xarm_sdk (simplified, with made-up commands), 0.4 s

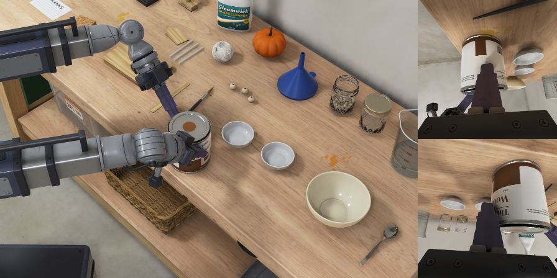R 657 69 91, 45 52 -72, -75 66 0, 0. L 592 184 91, 47 -50 -73, 73 68 0, 0. Camera 658 -902 1283, 1 65 -76, 100 0 2
right.set_servo_cartesian([657.5, 69.1, 91.3, 179.8, 43.6, -131.2])
right.set_gripper_position(0)
left.set_servo_cartesian([592.4, 184.3, 91.1, 179.8, 43.5, 132.6])
left.set_gripper_position(0)

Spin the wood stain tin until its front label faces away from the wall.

right.set_servo_cartesian([652.7, 74.9, 91.5, 179.6, 43.5, -131.2])
left.set_servo_cartesian([595.8, 180.4, 90.7, 179.9, 43.6, 132.1])
left.set_gripper_position(5)
